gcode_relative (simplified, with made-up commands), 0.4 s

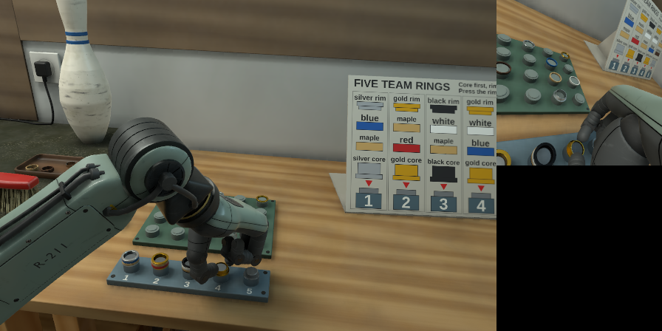R 329 -396 28, 0 2 -100, 64 -77 -1, 9, tips 23 35 129, 24 72 131, 8 53 78, -14 51 69. Camera -110 -392 414, 90 -7 -42, -6 -100 4

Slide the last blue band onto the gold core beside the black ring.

G91 G1 X0.0 Y0.0 Z0.0 A0.0 B0.0 C0.0 S20.0
M100 (thumb) 0.0 -6.2 0.0
M100 (index) -1.0 10.3 0.0
M100 (middle) 0.0 -0.1 7.7
M100 (ring) 1.0 -2.3 8.7
